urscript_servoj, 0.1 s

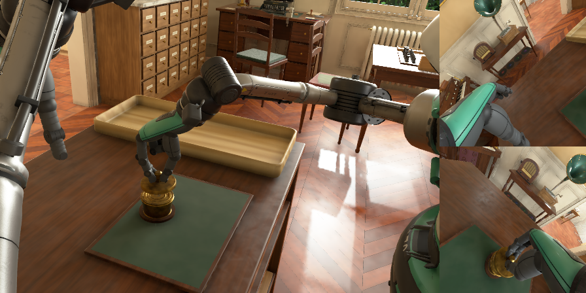R joints 83 41 -69 107 -125 78 -133, 553 -80 98, -1 0 -100, 96 27 0, 5, tips 16 34 124, 24 53 125, 5 56 125, -10 43 55, -22 42 51. L joints 98 40 -59 96 63 -97 47, 575 157 265, 0 0 -100, -100 0 0, 96, tips 15 12 123, 21 -106 124, 4 -106 125, -13 -107 122, -28 -104 102. Torso joints 221. Camera 187 412 483, 39 -80 -46, -88 -48 8
servoj([1.4399, 0.7230, -1.1964, 1.8744, -2.1848, 1.3581, -2.3207]) # right
rq_move(241) # right
set_thumb([0.016, 0.034, 0.124]) # right
set_index([0.024, 0.053, 0.125]) # right
set_middle([0.005, 0.056, 0.125]) # right
set_ring([-0.010, 0.043, 0.055]) # right
set_little([-0.022, 0.042, 0.051]) # right
servoj([1.7162, 0.7052, -1.0268, 1.6825, 1.0988, -1.6973, 0.8116]) # left
rq_move(0) # left
set_thumb([0.015, 0.012, 0.123]) # left
set_index([0.021, -0.106, 0.124]) # left
set_middle([0.004, -0.106, 0.125]) # left
set_ring([-0.013, -0.107, 0.122]) # left
set_little([-0.028, -0.104, 0.102]) # left
set_torso([0.221])

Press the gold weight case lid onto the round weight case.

servoj([1.4135, 0.7468, -1.2177, 1.9273, -2.2758, 1.3174, -2.2803]) # right
rq_move(255) # right
set_thumb([0.016, 0.052, 0.118]) # right
set_index([0.022, 0.045, 0.122]) # right
set_middle([0.005, 0.045, 0.120]) # right
set_ring([-0.010, 0.044, 0.055]) # right
set_little([-0.022, 0.042, 0.050]) # right
